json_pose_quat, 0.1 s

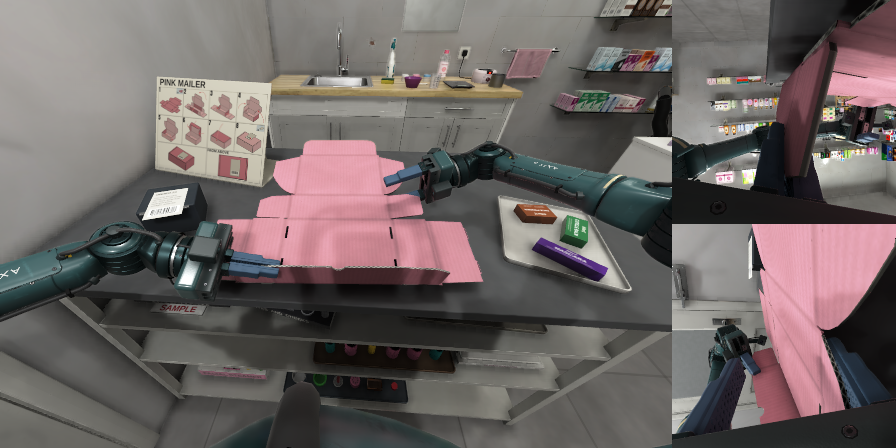R 557 -187 112, 1 96 -29, 32 -28 -91, 70. L 389 61 89, -7 -96 -27, 95 -14 27, 3. Camera 115 -10 395, 77 -10 -63, -12 -99 0
{"right": {"position": [0.557, -0.187, 0.112], "rotation": [0.587, -0.793, -0.128, -0.099], "gripper": 0.070}, "left": {"position": [0.389, 0.061, 0.089], "rotation": [0.470, 0.656, 0.455, -0.376], "gripper": 0.003}}

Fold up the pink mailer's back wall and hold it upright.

{"right": {"position": [0.557, -0.190, 0.110], "rotation": [0.605, -0.776, -0.154, -0.089], "gripper": 0.056}, "left": {"position": [0.389, 0.061, 0.078], "rotation": [0.466, 0.658, 0.456, -0.377], "gripper": 0.000}}
